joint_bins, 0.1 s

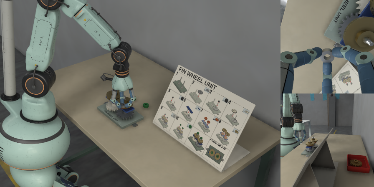R joints 43 2 128 9 44 -49, 242 -234 986, 0 0 -100, 100 1 0, 21, tips 0 -19 146, 16 9 146, -16 9 145. Torso joints 254. Base. Camera -530 -1317 1883, 53 66 -54, 78 -62 1

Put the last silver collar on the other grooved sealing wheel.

117 127 125 126 131 141 11 128 128 128 128 128 128 128 128 128 128 128 128 128
